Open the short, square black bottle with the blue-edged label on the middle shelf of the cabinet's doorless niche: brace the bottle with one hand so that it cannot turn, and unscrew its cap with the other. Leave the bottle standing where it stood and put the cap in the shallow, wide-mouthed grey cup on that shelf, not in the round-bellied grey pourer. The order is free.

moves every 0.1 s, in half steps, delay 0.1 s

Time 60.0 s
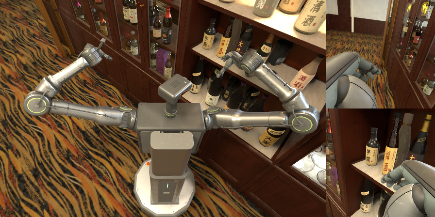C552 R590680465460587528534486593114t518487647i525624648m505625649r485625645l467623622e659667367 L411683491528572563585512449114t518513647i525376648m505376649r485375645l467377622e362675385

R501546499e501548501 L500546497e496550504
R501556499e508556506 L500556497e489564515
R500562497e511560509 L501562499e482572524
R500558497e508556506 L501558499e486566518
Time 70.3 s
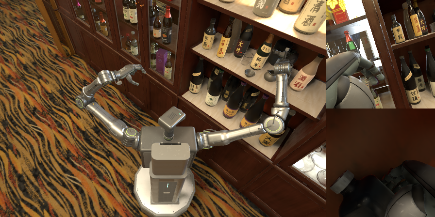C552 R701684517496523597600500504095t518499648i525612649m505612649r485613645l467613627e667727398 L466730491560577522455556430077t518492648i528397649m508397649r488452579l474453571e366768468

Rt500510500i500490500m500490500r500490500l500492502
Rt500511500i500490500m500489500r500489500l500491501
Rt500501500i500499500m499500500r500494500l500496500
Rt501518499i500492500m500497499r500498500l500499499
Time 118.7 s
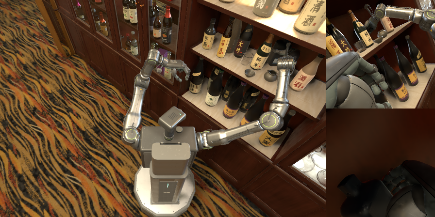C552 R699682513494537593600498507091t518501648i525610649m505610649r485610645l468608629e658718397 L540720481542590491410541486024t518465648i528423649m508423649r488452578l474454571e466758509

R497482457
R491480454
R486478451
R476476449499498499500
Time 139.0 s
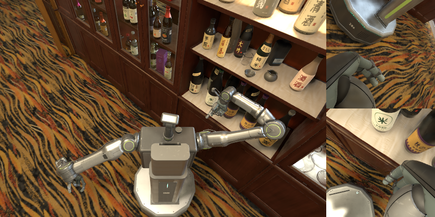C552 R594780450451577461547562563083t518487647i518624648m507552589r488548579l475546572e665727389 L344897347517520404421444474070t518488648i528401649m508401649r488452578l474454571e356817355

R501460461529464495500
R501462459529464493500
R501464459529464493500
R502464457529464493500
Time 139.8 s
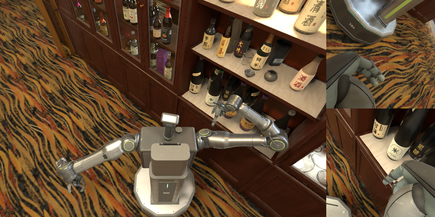C552 R595767436475595479514525596083t518487647i518624648m508552589r488548579l475547571e674744382 L344897347517520404421444474070t518488648i528401649m508401649r488452578l474454571e356817355

R502470457529464493500
R502472457529466491500
R502472457529466491500
R502472455529466491500
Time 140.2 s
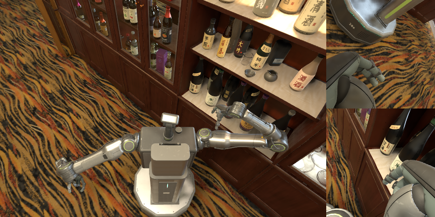C552 R595762429483598491496508600083t518487647i518624648m508552589r488548579l475547571e677749385 L344897347517520404421444474070t518488648i528401649m508401649r488452578l474454571e356817355

R502474455529464491500
R504476457531466490500
R504478457530466488500
R502480457530466488500
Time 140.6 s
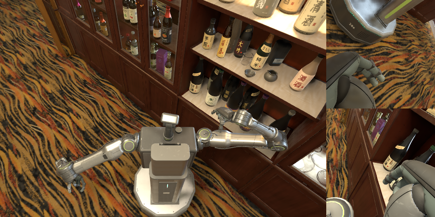C552 R595757422489599507475490596083t518487647i518624648m508552589r488548579l475547571e680753388 L344897347517520404421444474070t518488648i528401649m508401649r488452578l474454571e356817355

R502482455528466489500
R502484457528466489500
R503488459530468486500
R503490459530468484500
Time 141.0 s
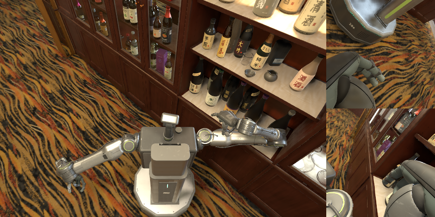C552 R596753414493596527453473584083t518487647i518624648m508552589r488548579l475547571e682754397 L344897347517520404421444474070t518488648i528401649m508401649r488452578l474454571e356817355

R502490457530468484500
R502492457530468484500
R501494461529468482500
R501496461529470482500e494476536
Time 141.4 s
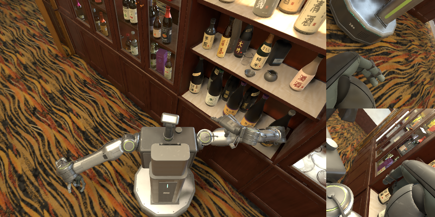C552 R596752408496590543437464569083t518487647i518624648m508552589r488548579l475547571e683754400 L344897347517520404421444474070t518488648i528401649m508401649r488452578l474454571e356817355

R499498462529470480500e492472536
R497498464529470480500e490466536
R496498466529470478500e482450544
R496498466528470476500e476440545
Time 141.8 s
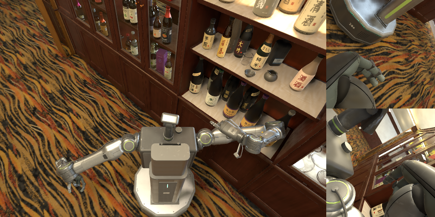C552 R596751401496580560420461546083t518487647i518624648m508552589r488548579l475547571e681747408 L344897347517520404421444474070t518488648i528401649m508401649r488452578l474454571e356817355

R492498469528472475500e466428547
R491498471528472475500e463424539
R487494476525472471500e454416539
R484492479523472469500
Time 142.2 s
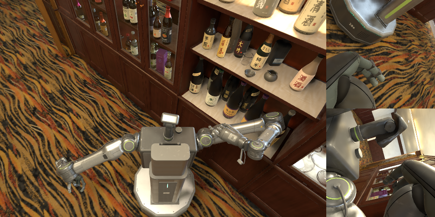C552 R594750396496568573408468524083t518487647i518624648m508552589r488548579l475547571e675734415 L344897347517520404421444474070t518488648i528401649m508401649r488452578l474454571e356817355

R479488484518474466500
R475486488516474465500
R472482493513474463500
R471480499512474463500
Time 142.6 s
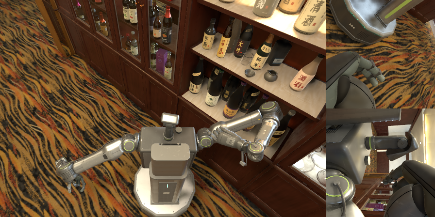C552 R591748394496560580402484508083t518487647i518624648m508552589r488548579l475547571e666721420 L344897347517520404421444474070t518488648i528401649m508401649r488452578l474454571e356817355

R472476505507474462500
R472474511505474460500
R471474518503474461500
R469474522503472461500
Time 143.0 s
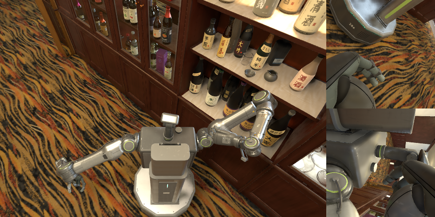C552 R585743395497556583401510490083t518487647i518624648m508552589r488548579l475547571e648705430 L344897347517520404421444474070t518488648i528401649m508401649r488452578l474454571e356817355

R473474527501472463500
R473474531499470464500
R474474533497470464500
R474474535497470464500
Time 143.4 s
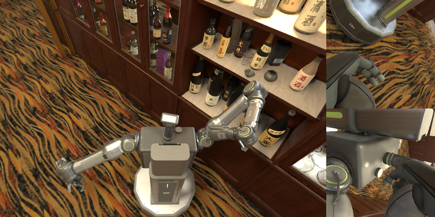C552 R579738399496557582410533473083t518487647i518624648m508552589r488548579l475547571e635699442 L344897347517520404421444474070t518488648i528401649m508401649r488452578l474454571e356817355

R472476538498468466500
R473478542496468466500
R475478543494466469500
R474478546494466469500
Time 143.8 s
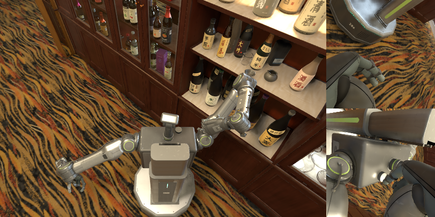C552 R574735405493559580423548458083t518487647i518624648m507552589r488548579l475547571e625698452 L344897347517520404421444474070t518488648i528401649m508401649r488452578l474454571e356817355

R474482547494466469500
R472484548492464469500
R471486552491464471500
R469488553489462474500
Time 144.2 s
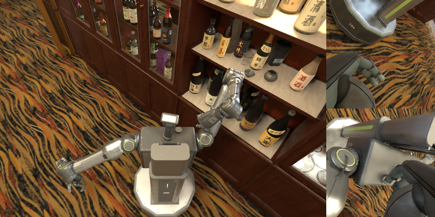C552 R569732413489565575445559441083t518487647i518624648m507552589r488548579l475547571e612700465 L344897347517520404421444474070t518488648i528401649m508401649r488452578l474454571e356817355

R468492557488462478500
R466496557484462481500
R464502558483462483500
R464508558479462484500
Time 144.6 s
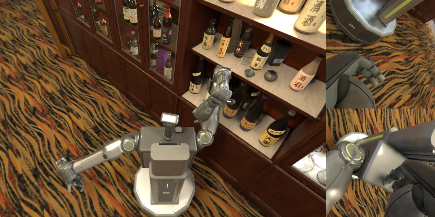C552 R563730423482573566470560426083t518487647i518624648m508552589r488548579l475547571e599707479 L344897347517520404421444474070t518488648i528401649m508401649r488452578l474454571e356817355

R464516558475462488500
R464522556474462493500
R466530549471464499500
R466534539470464502500
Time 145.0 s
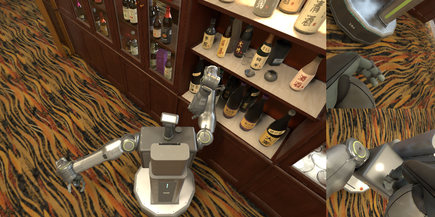C552 R555734434474584547496548412083t518487647i518624648m508552589r488548579l475547571e586724497 L344897347517520404421444474070t518488648i528401649m508401649r488452578l474454571e356817355

R470540526469466506500
R472542515469470510500
R477540506472474511500
R482532499476478511500
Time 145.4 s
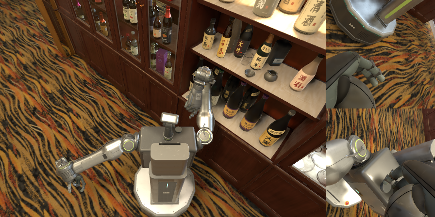C552 R549740438465590527512532406083t518487647i518624648m508552589r488548579l475547571e583737505 L344897347517520404421444474070t518488648i528401649m508401649r488452578l474454571e356817355

R489520496483486507500
hold
R501502496
R504500497
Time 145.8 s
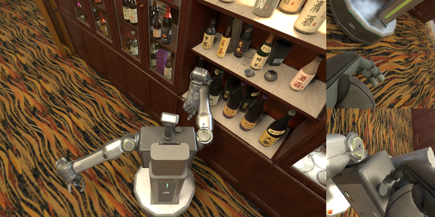C552 R546745437458590512520522404083t518487647i518624648m508552589r488548579l475547571e581746509 L344897347517520404421444474070t518488648i528401649m508401649r488452578l474454571e356817355

hold
hold
hold
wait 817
R497510492493492505500
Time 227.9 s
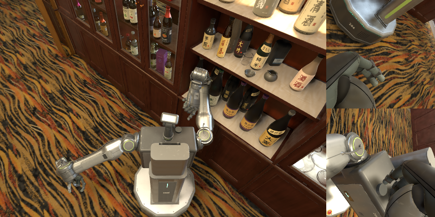C552 R546745437458590512520522404083t518487647i518624648m508552589r488548579l475547571e581747509 L344897347517520404421444474070t518488648i528401649m508401649r488452578l474454571e356817355

R490522488485484509500
R485534483478478512500
R483538477472474515500
R488540466470472516500
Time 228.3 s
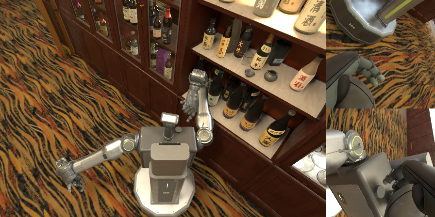C552 R543750434452588497530513405083t518487647i518624648m508552589r488548579l475547571e578756513 L344897347517520404421444474070t518488648i528401649m508401649r488452578l474454571e356817355

R492538459468470516500
R495538452468470514500
R498536447468470514500
R496536444476474513500
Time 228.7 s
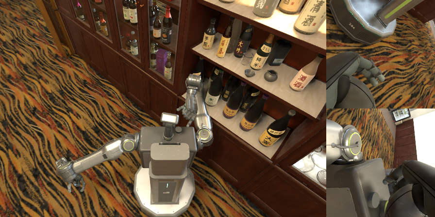C552 R541756426448581475544500410083t518487647i518624648m508552589r488548579l475547571e573768515 L344897347517520404421444474070t518488648i528401649m508401649r488452578l474454571e356817355

R491534441485480509500
R484534444497490505500
R479532453502498502500
R480530467504502501500
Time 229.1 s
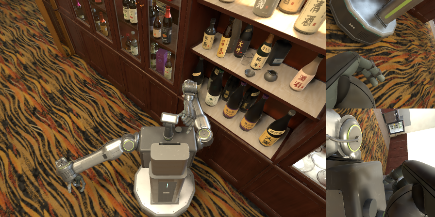C552 R538762415447577463553496415083t518487647i518624648m508552589r488548579l475547571e557777514 L344897347517520404421444474070t518488648i528401649m508401649r488452578l474454571e356817355

R486528480
R492522489
R495518495
R497510496
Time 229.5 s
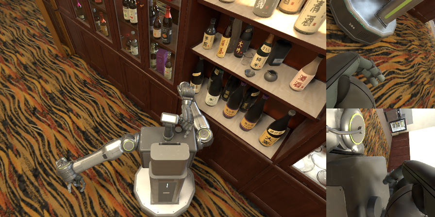C552 R536767413447577465552497415083t518487647i518624648m508552589r488548579l475547571e551779513 L344897347517520404421444474070t518488648i528401649m508401649r488452578l474454571e356817355

hold
hold
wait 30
Rt500506501i499493501
Rt500509501i499490501
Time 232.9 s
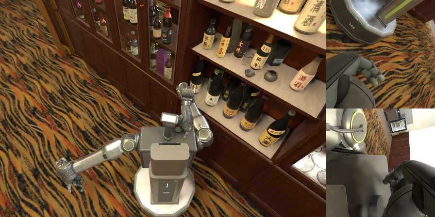C552 R535768413446577465552497415083t518487647i518624648m508552589r488548579l475547571e549781512 L344897347517520404421444474070t518488648i528401649m508401649r488452578l474454571e356817355

Rt500508501i500491501
Rt500505500i500493500
Rt500505500i500493500
Rt500504500i500494500
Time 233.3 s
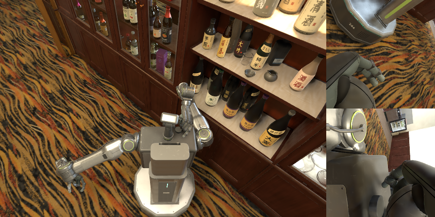C552 R535768413446577465552497415068t518497648i518613649m508552589r488548579l475547571e549781512 L344897347517520404421444474070t518488648i528401649m508401649r488452578l474454571e356817355

Rt500505500i500493500
Rt500505500i500493500
Rt500505500i500493500
Rt500505500i500494500
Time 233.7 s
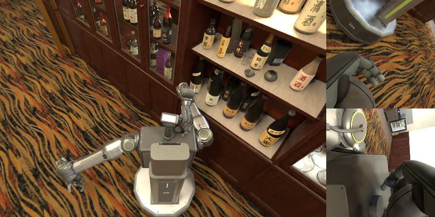C552 R535768413446577465552497415056t518503648i518602649m508552589r488548579l475547571e549781512 L344897347517520404421444474070t518488648i528401649m508401649r488452578l474454571e356817355

Rt500505500i500494500
Rt500505500i500494500
Rt500505500i500495500
Rt500505500i500495500
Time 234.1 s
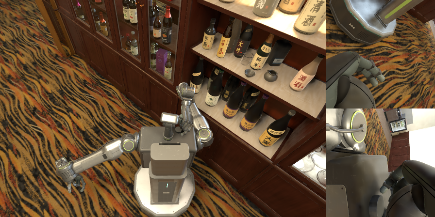C552 R535768413446577465552497415048t518508648i518596649m508552589r488548579l475547571e549781512 L344897347517520404421444474070t518488648i528401649m508401649r488452578l474454571e356817355

Rt500505500i500495500
Rt500505500i500495500
Rt500505500i500496500
Rt500505500i500496500
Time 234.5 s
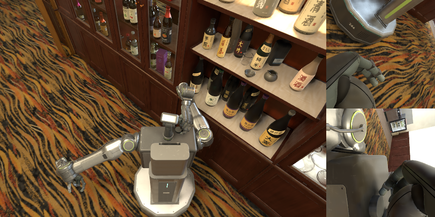C552 R535768413446577465552497415038t518515648i518589649m508552589r488548579l475547571e549781512 L344897347517520404421444474070t518488648i528401649m508401649r488452578l474454571e356817355

Rt500505500i500496500
Rt500499500i500496500
Rt500499500i500496500
Ri500496500
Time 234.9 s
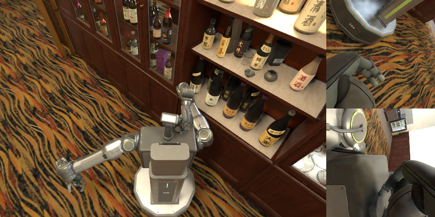C552 R535767413446577465552497415034t518517648i518585649m508552588r488548579l475547571e550781512 L344897347517520404421444474070t518488648i528401649m508401649r488452578l474454571e356817355

Ri500496500
Ri500496500
Ri500496500
Ri500496500
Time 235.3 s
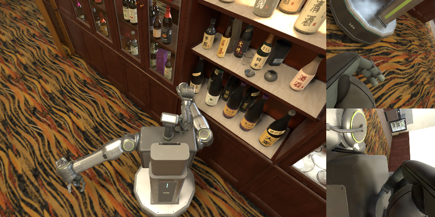C552 R535768413446577465552497415033t518516648i518580649m508552588r488548579l475547571e549781512 L344897347517520404421444474070t518488648i528401649m508401649r488452578l474454571e356817355

Ri500496500
Ri500496500
Ri500496500
Ri500496500
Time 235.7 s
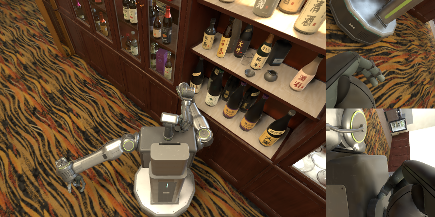C552 R535768413446577465552497415031t518516648i518576649m508552588r488548579l475547571e549781512 L344897347517520404421444474070t518488648i528401649m508401649r488452578l474454571e356817355

Ri500495500
Rt500507499i500497499l500500499
Rt501512499i501495498m500500497r500501497l500500498
Rt501515499i502491497m500500496r500500496l501500497
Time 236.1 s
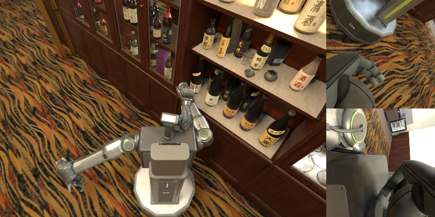C552 R535767413446577465552497415030t518515648i518573650m508552588r488548579l475547571e549781512 L344897347517520404421444474070t518488648i528401649m508401649r488452578l474454571e356817355

Rl501501497
R504500497m500500496r500500497l501501497
Rm500500496r500500497l501501497
Rm500500496r500500497l500500497
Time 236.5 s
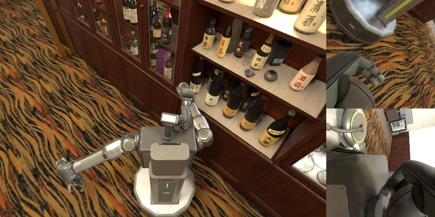C552 R535767413446577465552497415028t518517648i519573649m508552584r488548575l475548567e550781512 L344897347517520404421444474070t518488648i528401649m508401649r488452578l474454571e356817355

Rm500500496r500501497l500500497
Rm500500496r500501497l500500497
hold
Rm500500497r500501497l500501497
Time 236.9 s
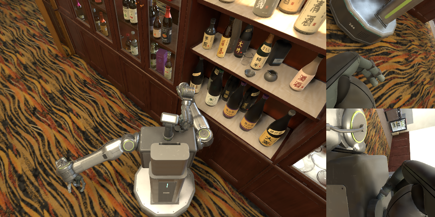C552 R535768413446577465552497415028t518517648i519573649m508552579r489548571l475548564e550781512 L344897347517520404421444474070t518488648i528401649m508401649r488452578l474454571e356817355

hold
Rm500501498r499501498
hold
Rm500501499r499502499l500501500
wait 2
R502494498
R502488498
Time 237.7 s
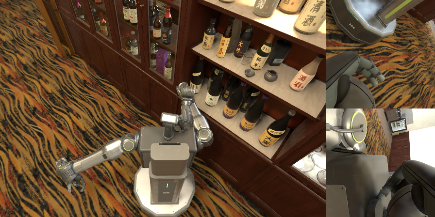C552 R535767413446577465552497415029t518517648i519573649m508554575r488551567l474550561e550781512 L344897347517520404421444474070t518488648i528401649m508401649r488452578l474454571e356817355

R504480497
R504476499
R509472506498498500500
R513472514
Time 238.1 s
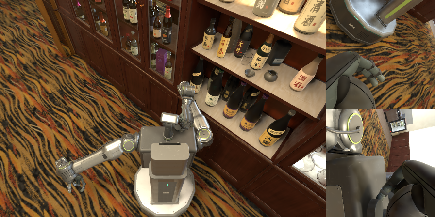C552 R536764413447577464552497415028t518518648i519574649m508554575r488551567l474550561e552777513 L344897347517520404421444474070t518488648i528401649m508401649r488452578l474454571e356817355

R519470523
R522472529498500500500
R522474532500502498500
R520480533502506498500
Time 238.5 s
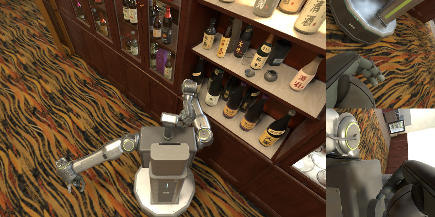C552 R538759417447576463553496415028t518518648i519574649m508554575r488551567l474550561e559775514 L344897347517520404421444474070t518488648i528401649m508401649r488452578l474454571e356817355

R514484530505508495500
R511488524507508495500
R507490515508506497500
hold
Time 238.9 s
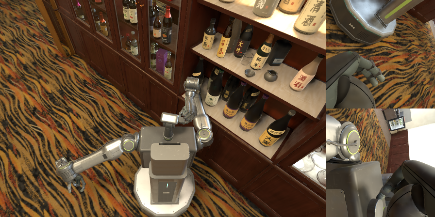C552 R541757423447578467549497413028t518518648i519574649m508554575r488551567l474550561e567774516 L344897347517520404421444474070t518488648i528401649m508401649r488452578l474454571e356817355

R502498502502502500500
hold
R502500498
R502498500502502500500t502512499i501490497
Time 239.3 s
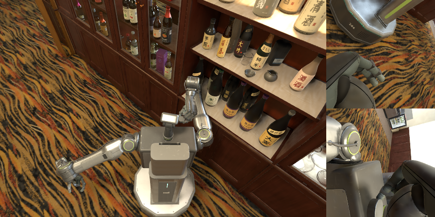C552 R541756424447579469548498412028t518518648i519574649m508554575r488551567l474550561e569772516 L344897347517520404421444474070t518488648i528401649m508401649r488452578l474454571e356817355

R502486510510508498500
R502472524518514497500
R505456536528520495500
R509446539533524494500
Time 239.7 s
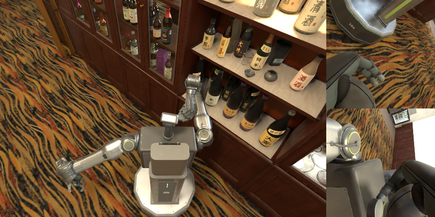C552 R541754427447581477543503410028t519518648i519574649m508554575r488551567l474550561e571768515 L344897347517520404421444474070t518488648i528401649m508401649r488452578l474454571e356817355

R514438532539526493500
R519434523541526492500
R522432510543526492500
R524432498543524492500
